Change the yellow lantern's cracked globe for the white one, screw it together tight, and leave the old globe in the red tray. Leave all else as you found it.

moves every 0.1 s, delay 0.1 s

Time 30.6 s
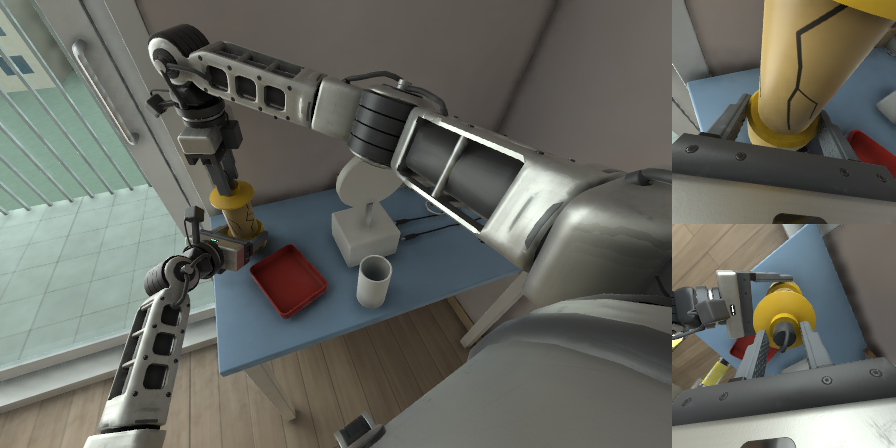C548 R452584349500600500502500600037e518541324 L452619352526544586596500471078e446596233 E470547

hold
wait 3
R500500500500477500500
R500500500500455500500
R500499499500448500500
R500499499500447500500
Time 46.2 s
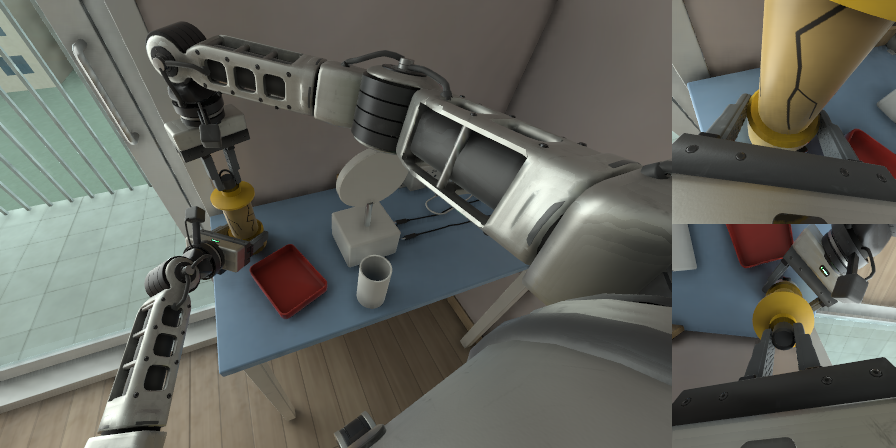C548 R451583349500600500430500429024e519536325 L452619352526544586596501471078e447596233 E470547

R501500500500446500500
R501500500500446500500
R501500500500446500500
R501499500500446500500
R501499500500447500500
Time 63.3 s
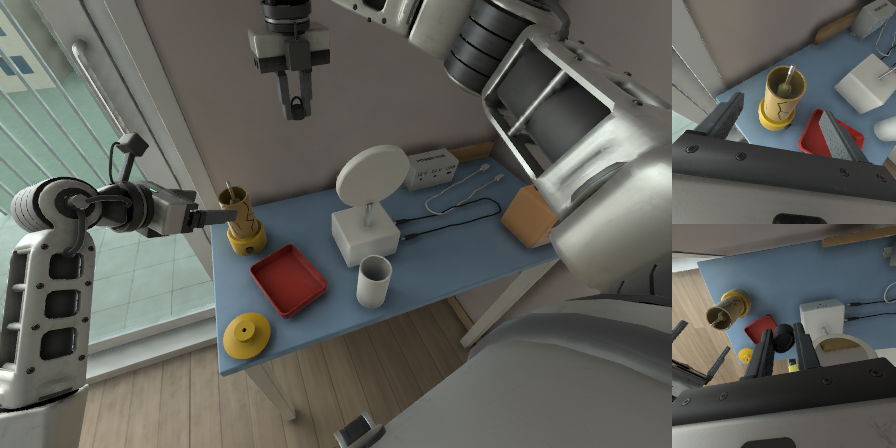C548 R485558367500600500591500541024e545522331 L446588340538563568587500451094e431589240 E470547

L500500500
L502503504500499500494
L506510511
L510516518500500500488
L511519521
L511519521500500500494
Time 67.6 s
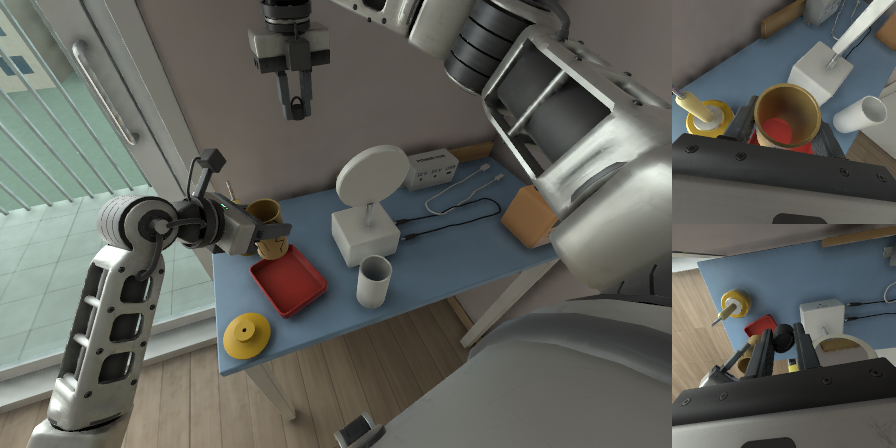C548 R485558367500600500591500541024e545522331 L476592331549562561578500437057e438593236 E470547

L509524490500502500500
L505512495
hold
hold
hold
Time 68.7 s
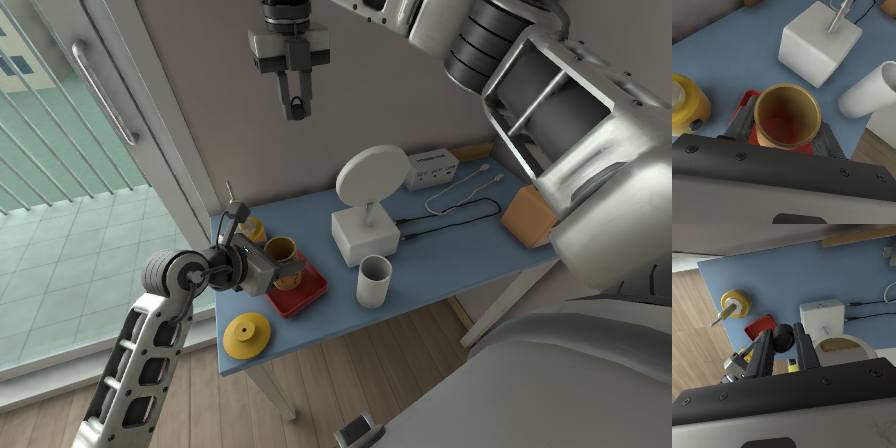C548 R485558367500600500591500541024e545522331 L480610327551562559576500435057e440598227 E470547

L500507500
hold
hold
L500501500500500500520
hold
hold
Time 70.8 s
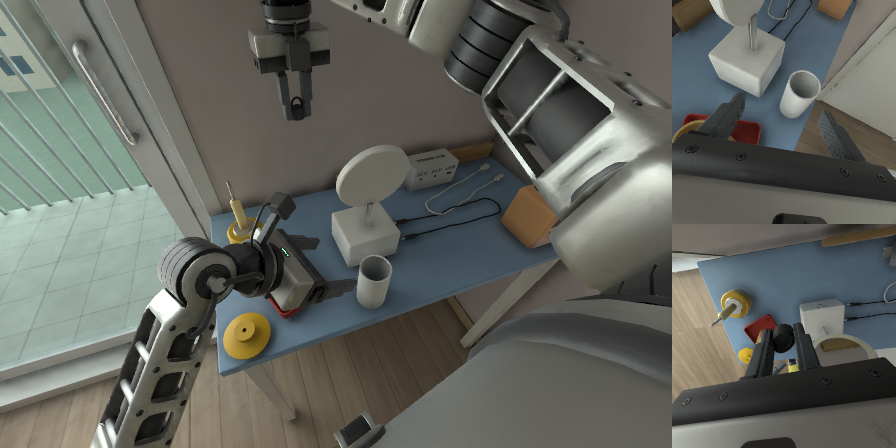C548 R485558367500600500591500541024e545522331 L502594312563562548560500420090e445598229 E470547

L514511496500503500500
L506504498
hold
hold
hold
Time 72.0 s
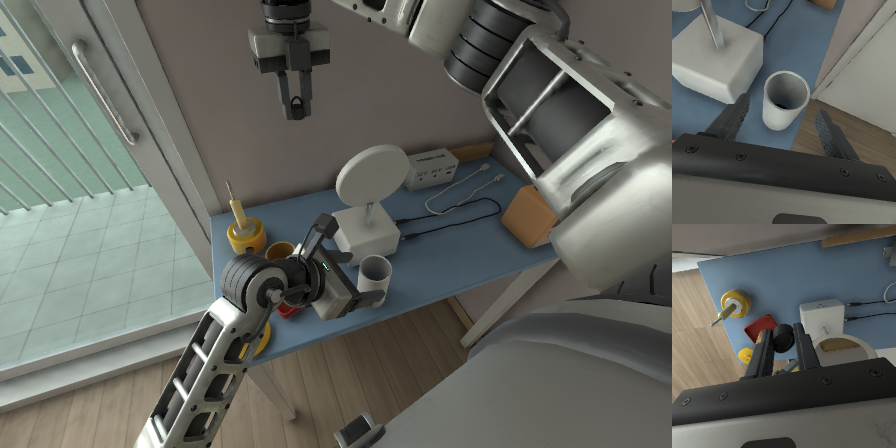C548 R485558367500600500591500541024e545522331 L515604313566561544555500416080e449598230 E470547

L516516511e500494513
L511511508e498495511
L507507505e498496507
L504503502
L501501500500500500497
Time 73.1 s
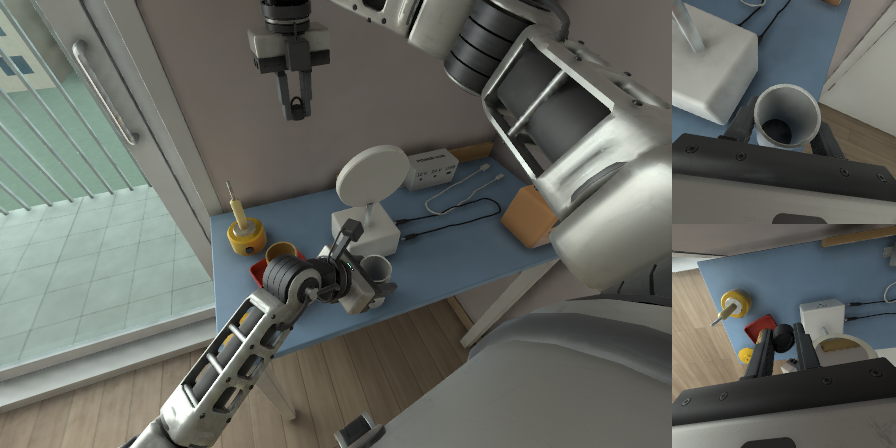C548 R485558366500600500591500541024e545522331 L524613319566561544555500416056e449595236 E470547

L497467501
L492457505500499500500
L486455508500497500500
L478456512500495500500
L471460515500494500500e492489515
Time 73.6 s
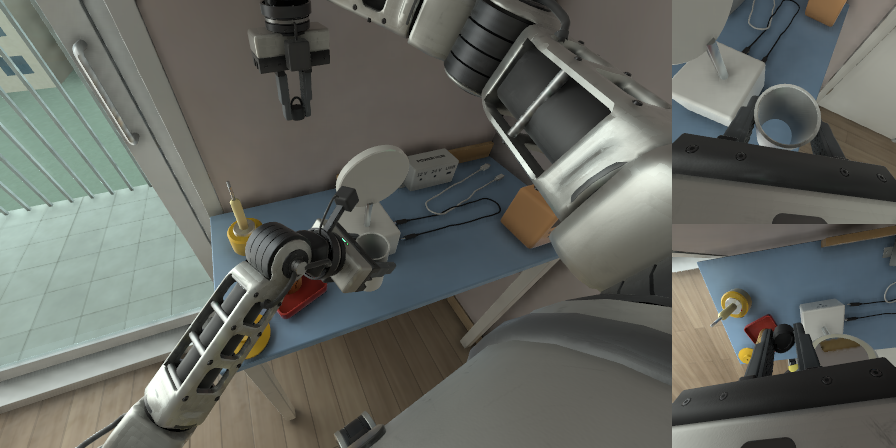C548 R485558367500600500591500541024e545522331 L521596321565561545557500418056e447591242 E470547

L467465517500493499500
L465468518500493499500
L462470520500492500500
L461472520500492501500
L460475521500492500500
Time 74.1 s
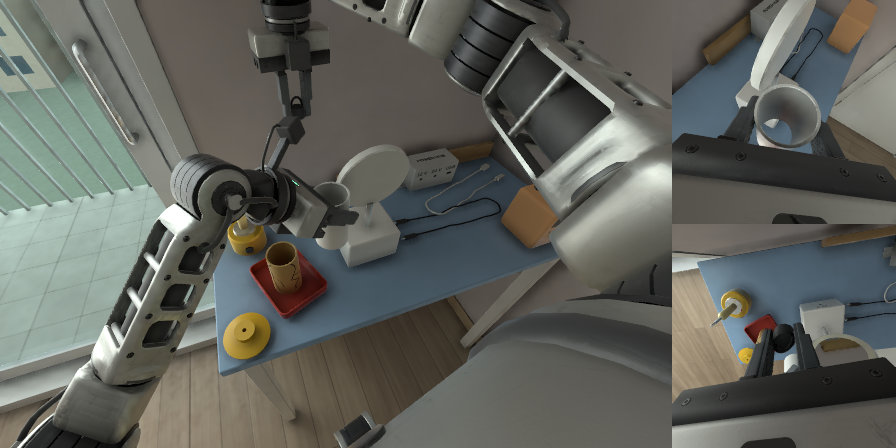C548 R485558367500600500591500541024e545522331 L502577330559561553567500426056e440584249 E470547

L459477522500492500500e488486510
L457480522500491500500
L459481521500491500500
L467485517500493500500
L477490512500495500500
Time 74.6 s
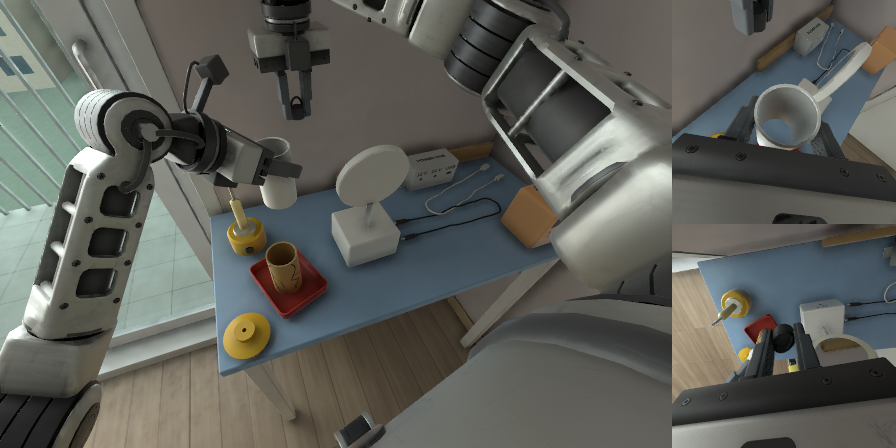C548 R485558366500600500591500541024e545522331 L479564342550561562578500438056e433576255 E470547

L487495506
hold
hold
hold
hold
L486501507500497500500
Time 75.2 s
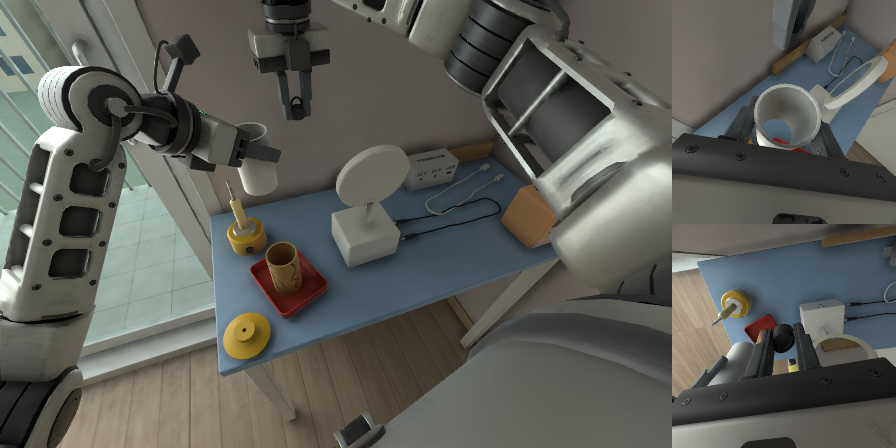C548 R485558366500600500591500541024e545522331 L473561345547561564581500441056e430573256 E470547

L470502515500494500500
L459503520500493500500e492494501
L458508520500492501500
L471524514500494501500
L486540507
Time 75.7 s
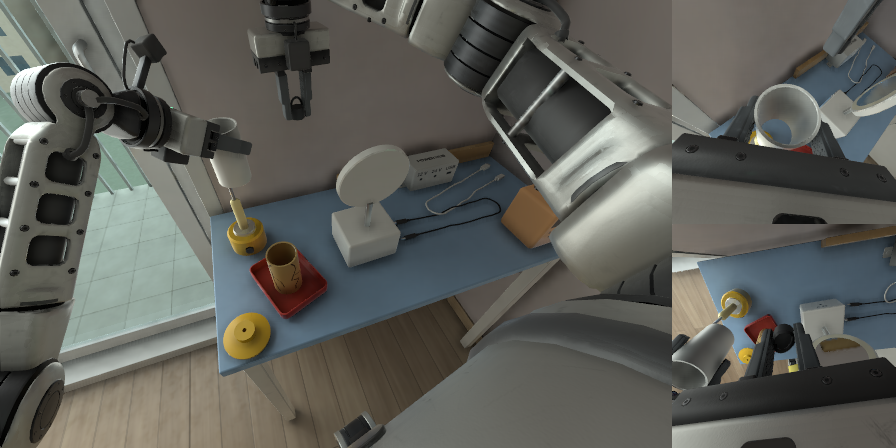C548 R485558366500600500591500541024e545522331 L457563353540562568586500450056e427571257 E470547

L496548502
L499548500
L501546499e509519486
L501542500
L501533500
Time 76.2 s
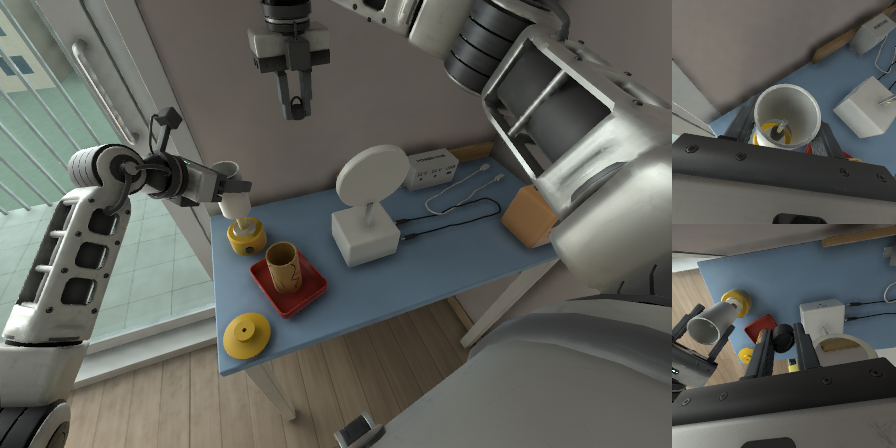C548 R485558366500600500591500541024e545522331 L453585355538562569587500452056e428580249 E470547

L500525499
L500517499
L500511500
hold
hold
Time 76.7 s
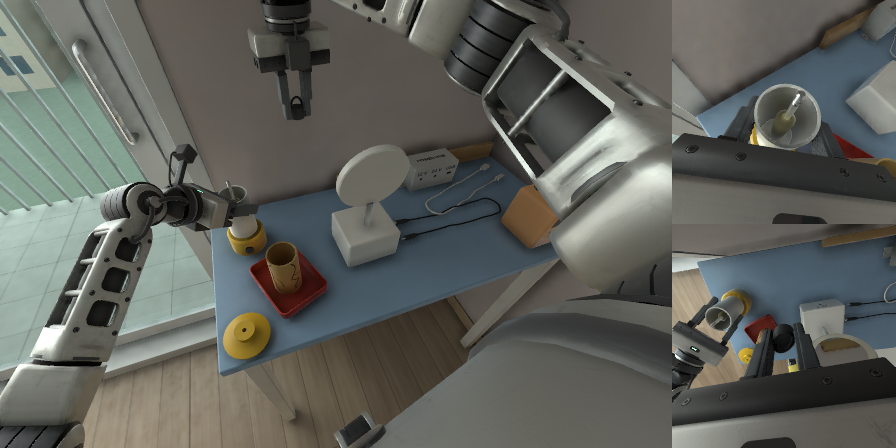C548 R485558367500600500591500541024e545522331 L453601355538562569588500452056e430583246 E470547

L500502500500500500520
hold
hold
hold
L500497498500500500506
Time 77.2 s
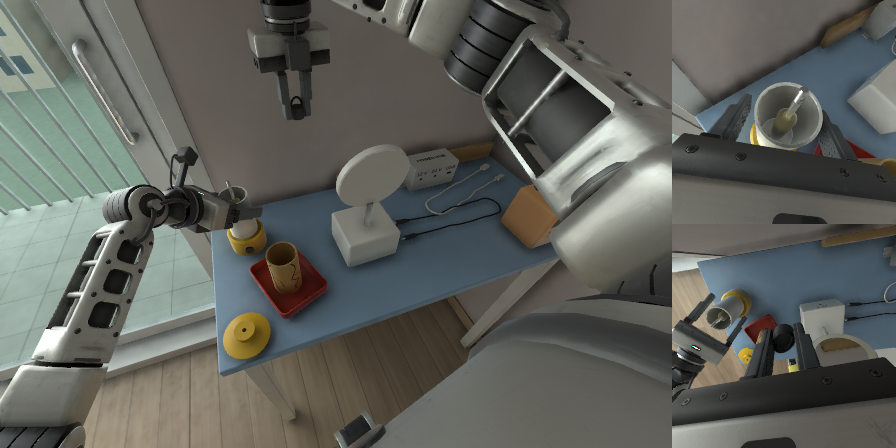C548 R485558366500600500591500541024e545522331 L453601355538562569588500452076e430583246 E470547

L496489491
L491481482500500500503
L488480470
L488486461499502500497
L490498457499503500500e488514467
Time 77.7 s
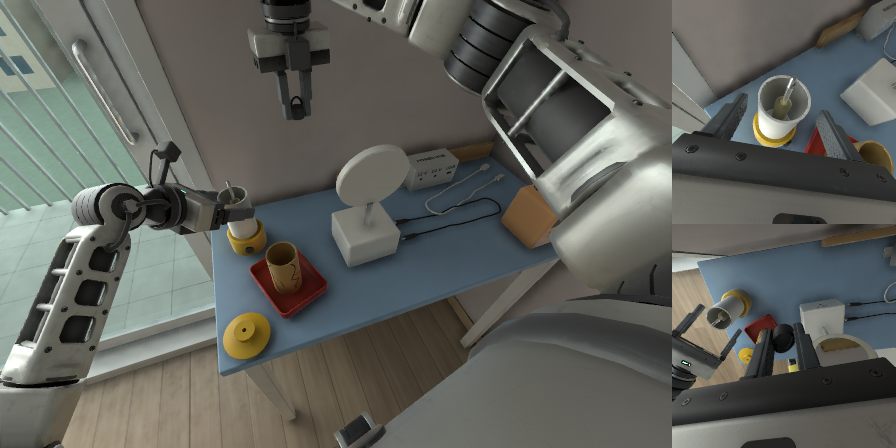C548 R485558366500600500591500541024e545522331 L450594347538561569588500452085e425585241 E470547

L492509455499503500495
L495515454499503500500
L498516454499503500497
L502516455499503501500
L506516455499504501497
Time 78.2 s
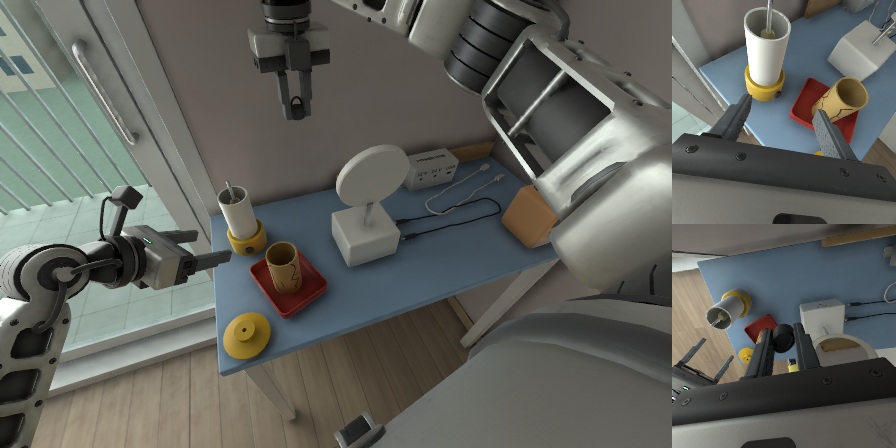C548 R485558366500600500591500541024e545522331 L446598322541563566585500447076e420593219 E470547

L509517455499504500500e501506456
L512516456499503500497e504504456
L514515458499503500500e504501457
L515515460499503501500
L512512468499502501500
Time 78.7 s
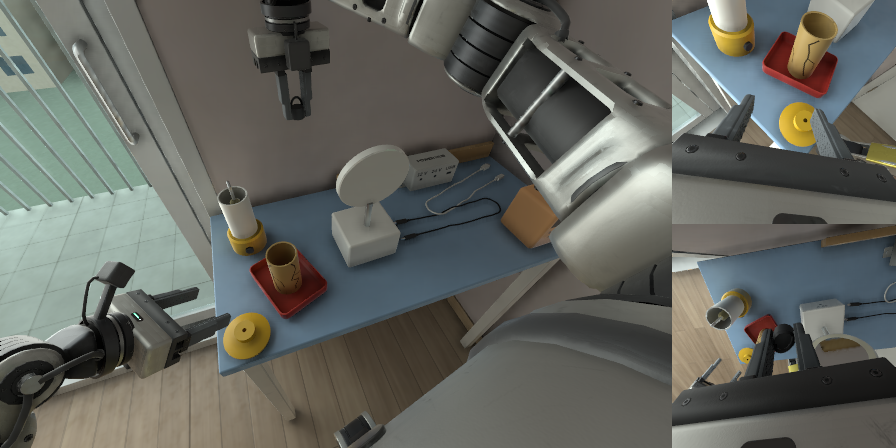C548 R485558366500600500591500541024e545522331 L451606299544564563582500443070e420595195 E470547

L508508478499502500500
L504504489
L502501497500500500497
L500500500500500500497
hold
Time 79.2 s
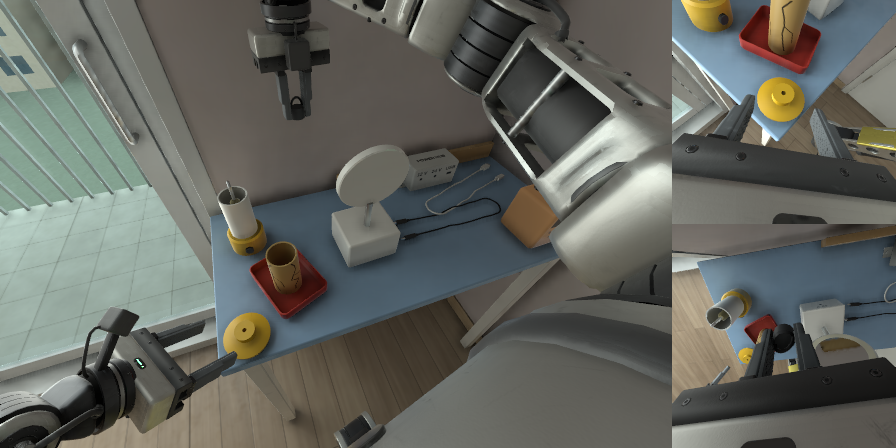C548 R485558367500600500591500541024e545522331 L456611287545565561580500440067e421594184 E470547

hold
hold
L506509508500500500496
L512517516500500500490
L515520519
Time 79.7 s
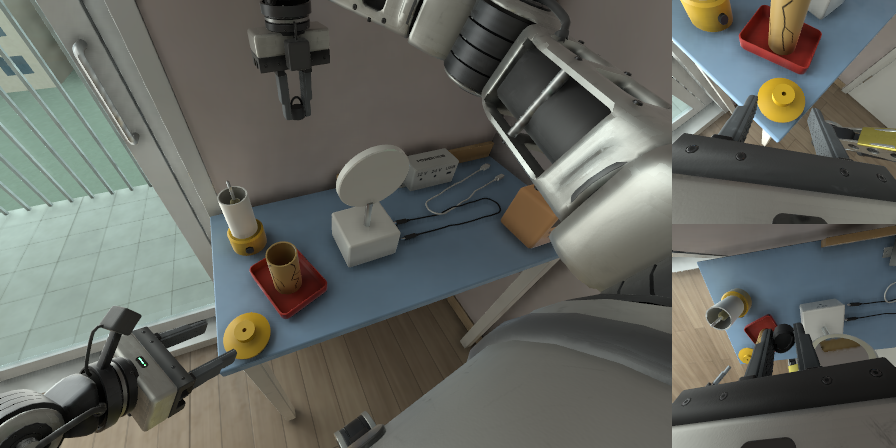C548 R485558366500600500591500541024e545522331 L457612288546565561580500440063e422595185 E470547

L514519518
L510515514
L507510508
L503504504
L501500501500500500497
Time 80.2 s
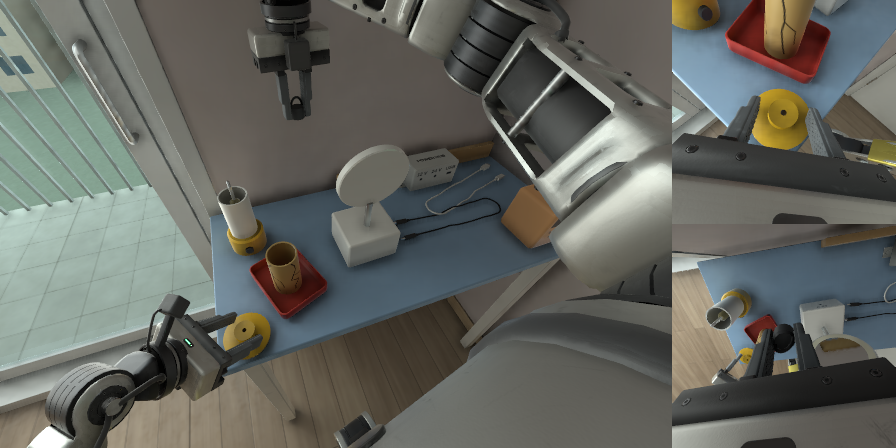C548 R485558366500600500591500541024e545522331 L463621296546565561580500440057e428598192 E470547

L500500500
hold
L500500500500500500460
L500500500500500500460
L499500500500500500490
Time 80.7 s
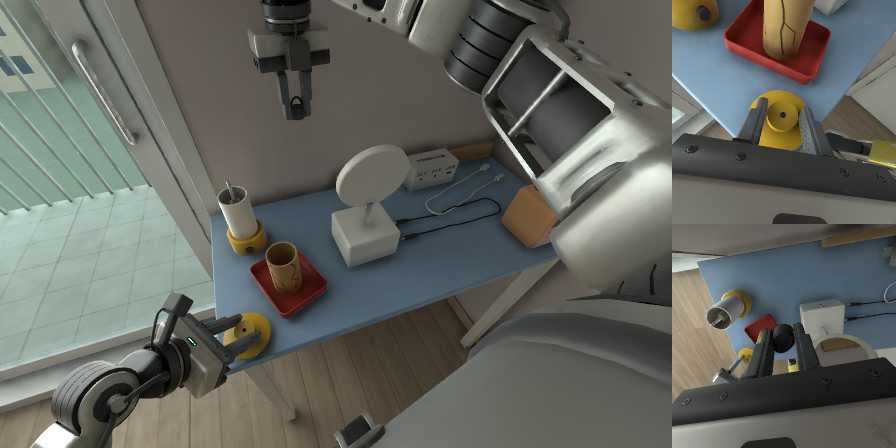C548 R485558366500600500591500541024e545522331 L463622297546565561580500440034e428599193 E470547

L499500500500500500490
L500500500500500500490
L500500500
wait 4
L500484501
L499467503
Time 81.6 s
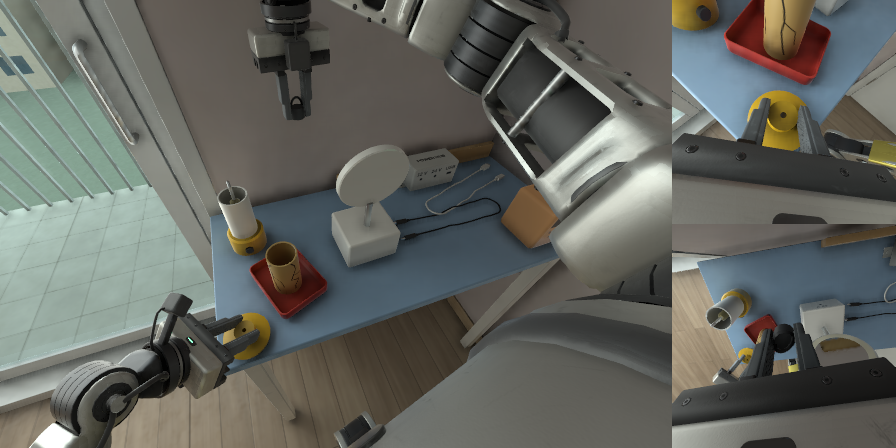C548 R485558366500600500591500541024e545522331 L463622297546565561580500440034e428599193 E470547

L498457508500499500500e497500520
L498453514500498500500
L496454521500497500500
L494457527500496500500
L494460532500496500500
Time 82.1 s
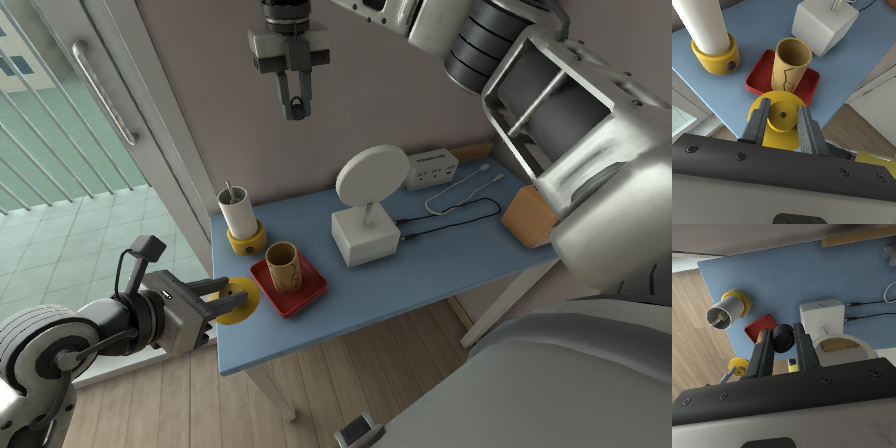C548 R485558367500600500591500541024e545522331 L462597304543565562582500443034e425598206 E470547

L493463534500495500500
L493463535501495500500e502485546
L493465533501496500500
L494472527500496500500
L496480519500497500500
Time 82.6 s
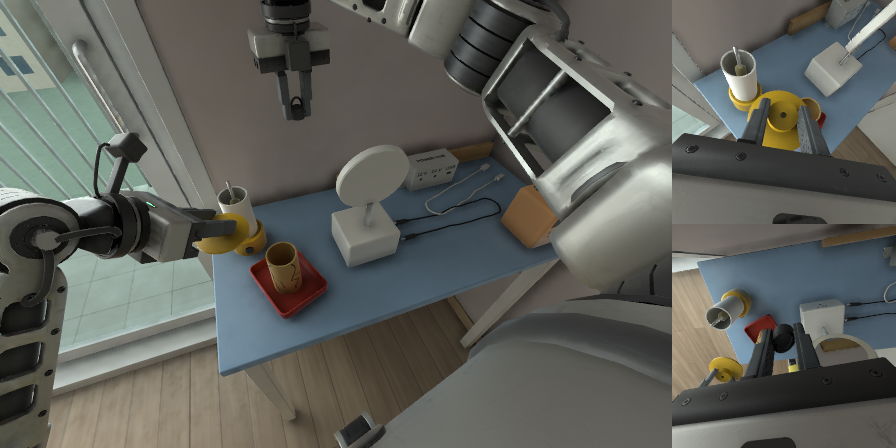C548 R485558367500600500591500541024e545522331 L458577322538565566587500450034e424590232 E470547

L498489509
hold
L500500500
hold
L499500502
L497497514
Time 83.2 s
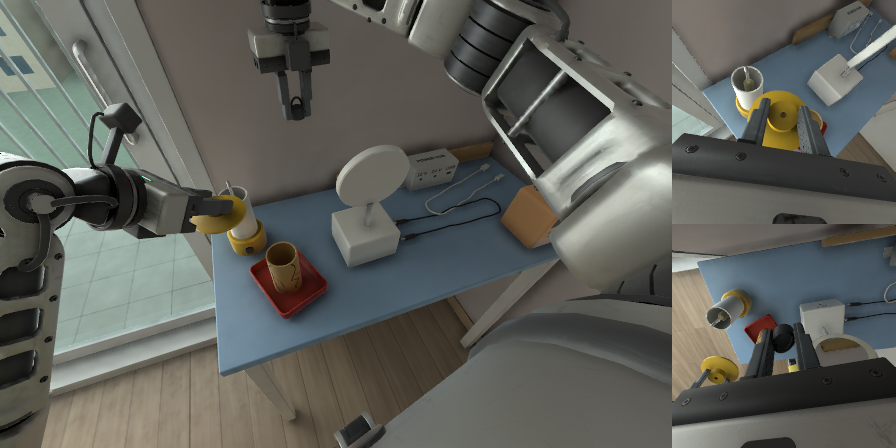C548 R485558366500600500591500541024e545522331 L457573326537565566588500452034e424586239 E470547

L495494528
L493492538
L492492542e506479528
L492494541
L493499535
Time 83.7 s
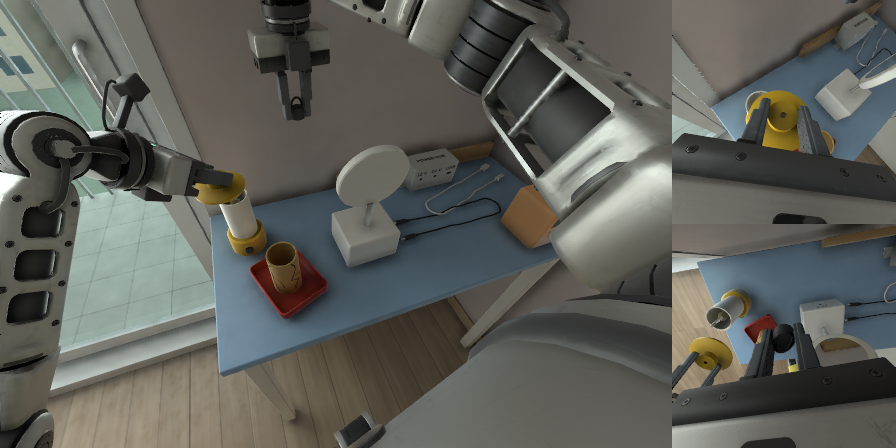C548 R485558366500600500591500541024e545522331 L454570339537565566587500451034e425578249 E470547

L495508520
L498516507
L499517501
L499514500
L500511500
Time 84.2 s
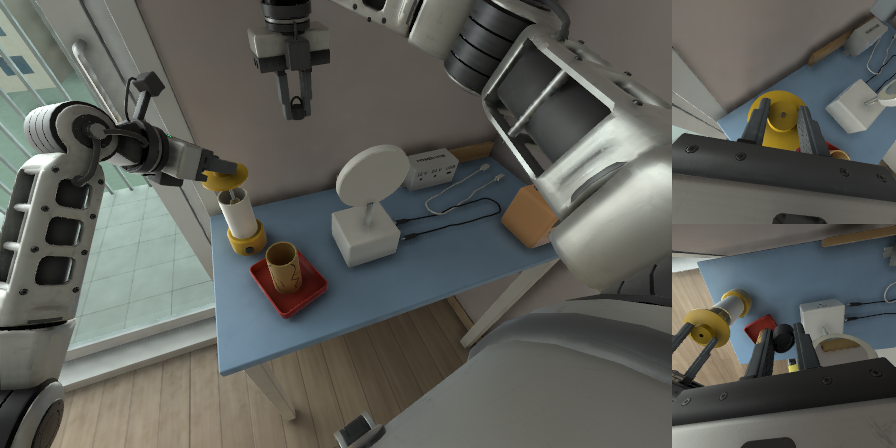C548 R485558367500600500591500541024e545522331 L452574352537565567587500452034e427575253 E470547

L500508500
L500505500
hold
hold
hold
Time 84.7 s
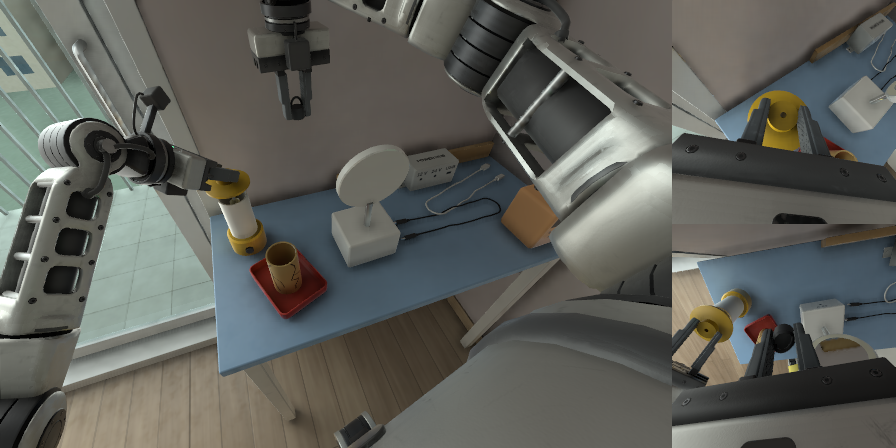C548 R485558366500600500591500541024e545522331 L452578352537565566588500452034e427577252 E470547

hold
hold
L500499499
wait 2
L500500500
hold
L500502500
L500510500
L500518500
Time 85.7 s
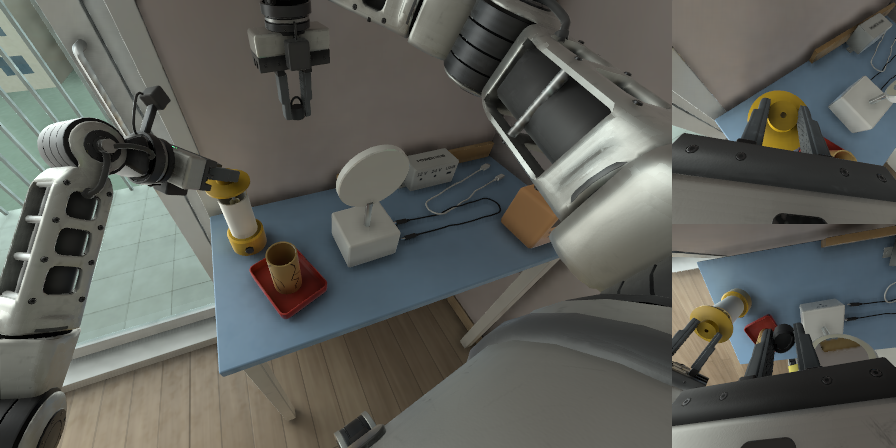C548 R485558366500600500591500541024e545522331 L452578352537565567588500452034e427577252 E470547

L500517500e505508494
L500511500
L500505500
hold
hold
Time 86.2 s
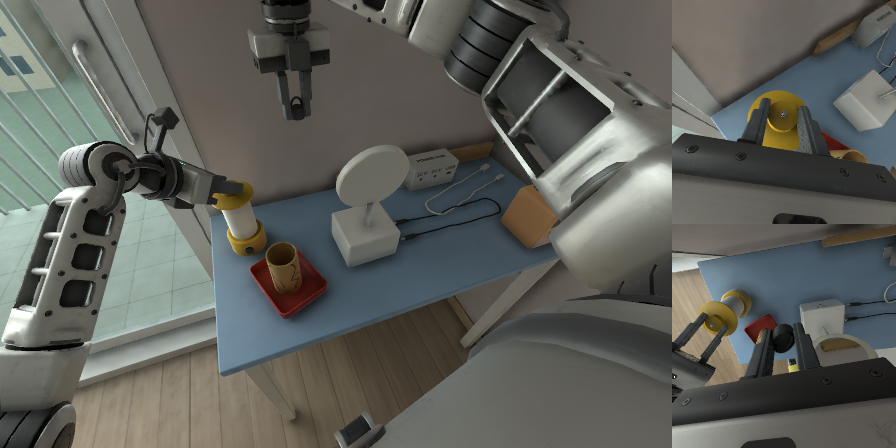C548 R485558366500600500591500541024e545522331 L452585352537565567587500452034e428580250 E470547

hold
L500500500500500500518
hold
hold
hold
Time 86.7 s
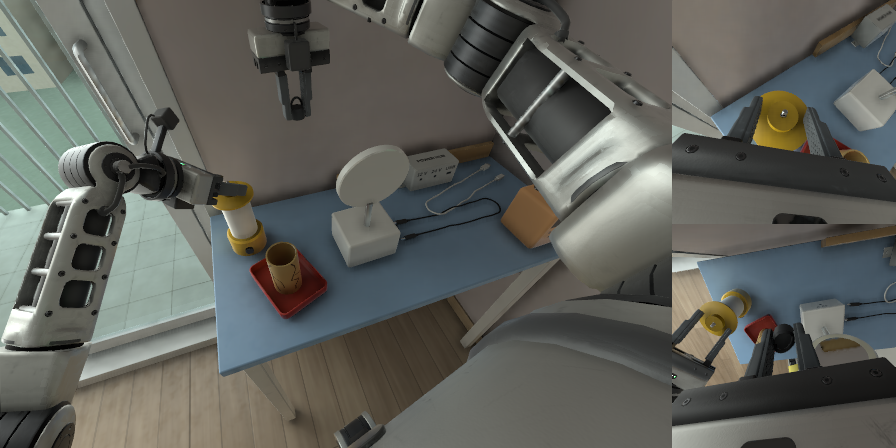C548 R485558366500600500591500541024e545522331 L452586352537565567587500452052e428580250 E470547

L496499493500500500529
L489497480
L485502471502500499529
L483513469505500497500
L487526476507500495500
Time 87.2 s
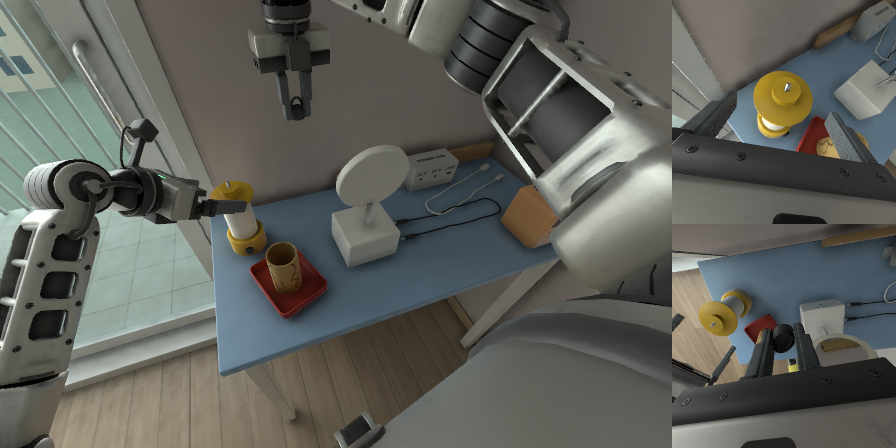C548 R485558366500600500591500541024e545522331 L447586342537563568588500452109e425583243 E470547

L493538488510500494500e509524464
L498543496512500494500e516522469
L500544498512500494500e515517474
L499538499510500494500e512511481
L498530499508500496500
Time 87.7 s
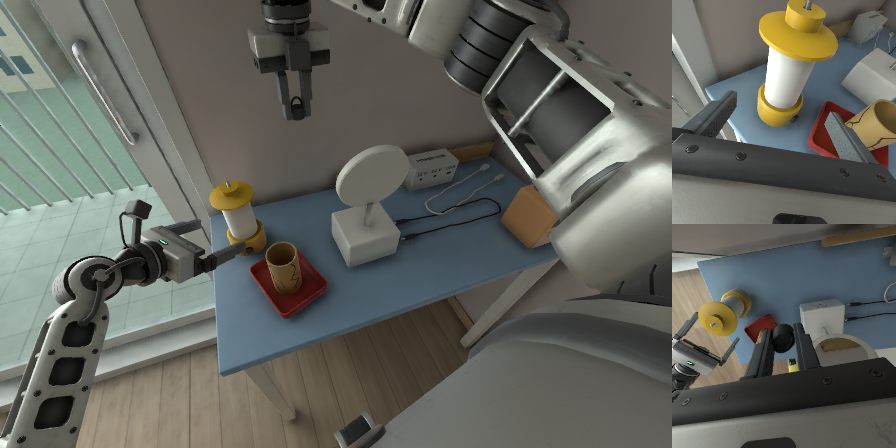C548 R485558366500600500591500541024e545522331 L444608337543544579588500452109e429595224 E470547

L499518499505500498500
hold
L500501500
L500500500500500500500
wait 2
R488504494500495500500 L508505512500500500497
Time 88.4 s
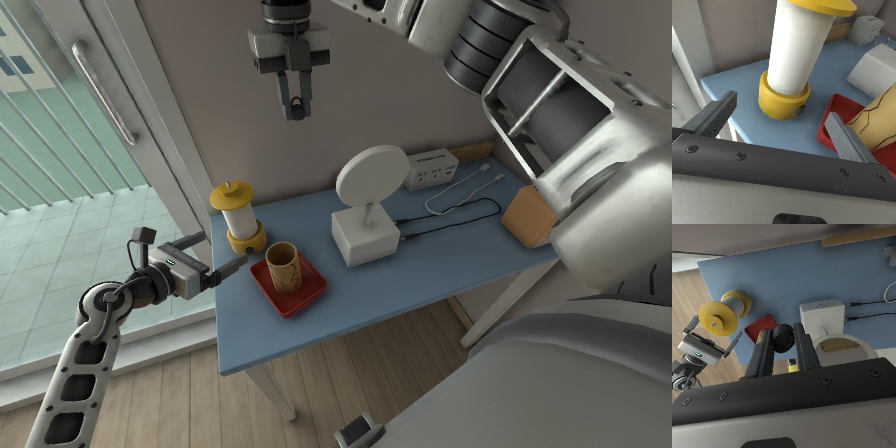C548 R485558366500600500591500541024e545522331 L444614337545537581588500452109e431597221 E470547

R476509488500490500500 L514510525500500500493
R468513485500486500500 L516512530
R465514484500484500500 L516512529
R463514482501483500500 L513509522
R463514482501483500500 L507505514
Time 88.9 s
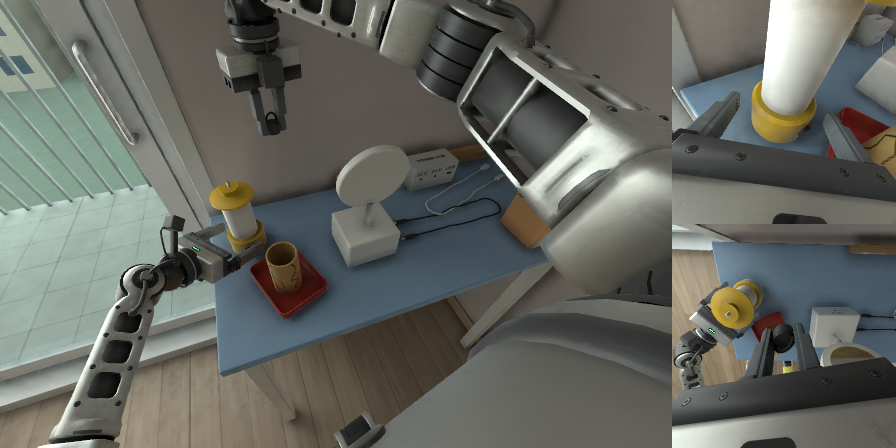C548 R472563360500600500581500559024e536523330 L450619349545537581588500452102e436594233 E470547

R463514482500483500500 L503502507
R465513483500484500500 L501501502500500500460
R472510487500487500500 L500500500500500500460
R481507491500491501500 L500500500500500500460
R491504495 L500500500500500500490
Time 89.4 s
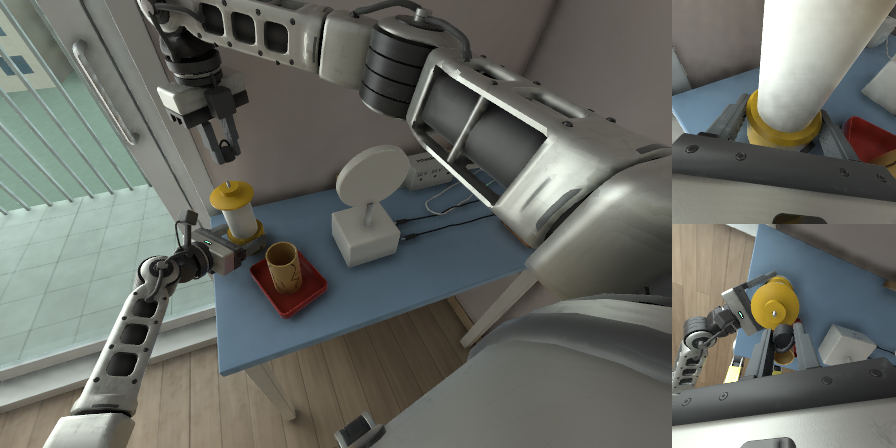C548 R453570351501600500560500580024e520526326 L453621353545537581588500452079e437592237 E470547

L500500500500500500490
R500500500500500500500 L500500500500500500490
hold
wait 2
R500510500
R501519500
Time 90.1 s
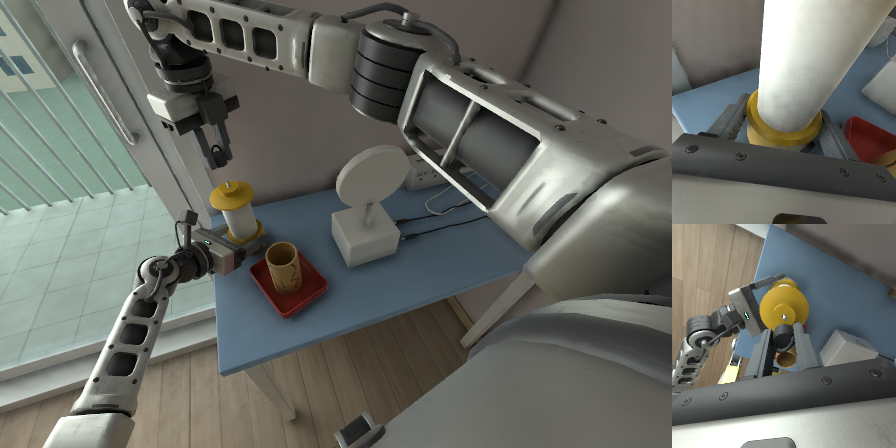C548 R451571350500600500557500582024e518526325 L452621353545537581588500452079e437592237 E470547

R501520501
R501515501
R500512500
R500511500
R500510500
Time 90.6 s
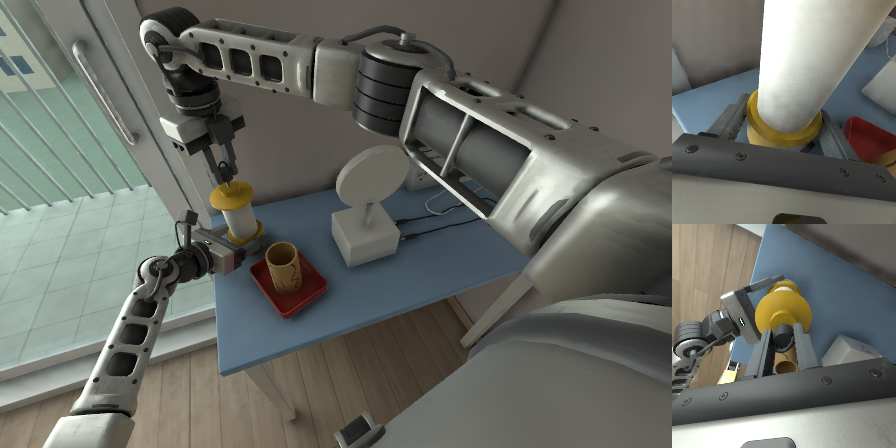C548 R451580350500600500557500582024e519531325 L452621353545537581588500452079e437592237 E470547

R500508500
hold
R500501500
hold
hold
R500500500500522500500
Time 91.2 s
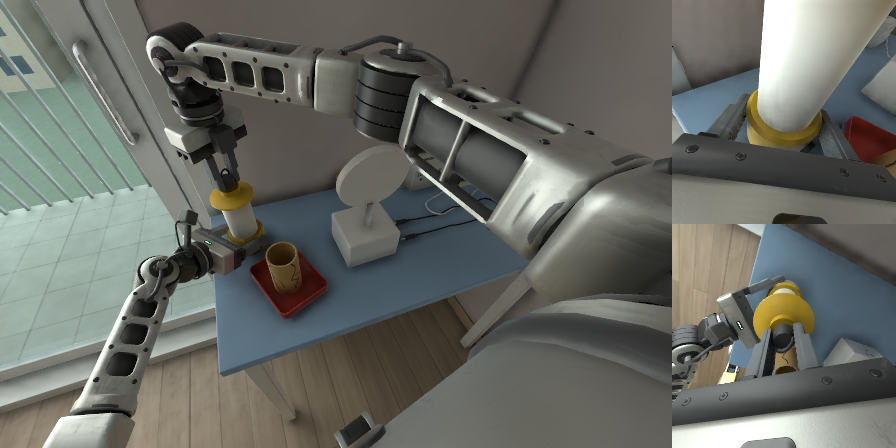C548 R451584350500600500557500582024e519532325 L452621353545537581588500452079e437592237 E470547

R500500500500545500500
R500500500500553500500
R500500500500553500500
R500500500500553500500
R500500500500553500500
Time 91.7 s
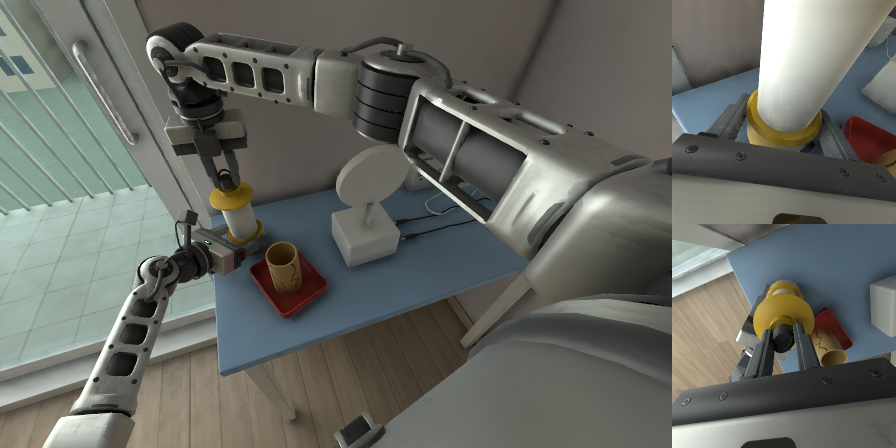C548 R451584350500600500599500512024e519533325 L452621353545537581588500452079e437592237 E470547

R500500499500553500500
R500500499500553500500
R500500500500553500500e499506499
R500500500500553500500
R500500500500553500500
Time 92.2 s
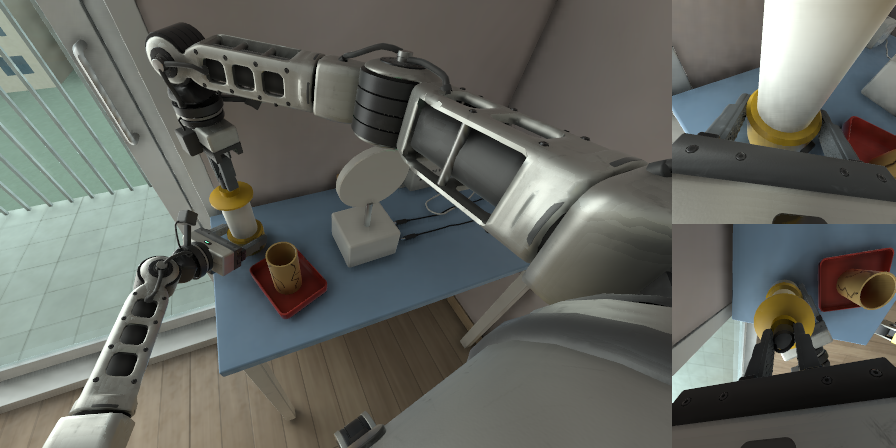C548 R451584350500600500563500422024e519534325 L452621353545537581588500452079e437592237 E470547

R499500500500553500500
R499500500500553500500
R499500500500553501500
R500500500500553501500 L500500500
R500500500500553501500
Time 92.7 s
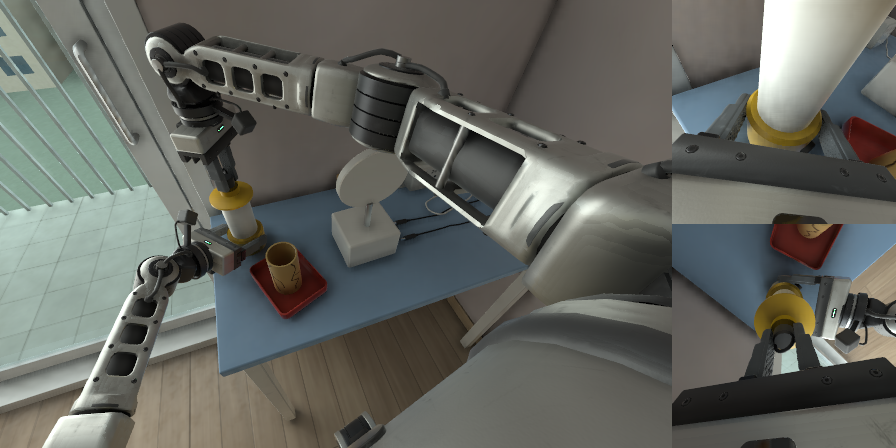C548 R451584350500600500467500405024e518535325 L452621353545537581588500452079e437592237 E470547

R499500500500553500500
R499500500500554500500
R500500501500554501500
R500500501500553501500
R500500501500553500500
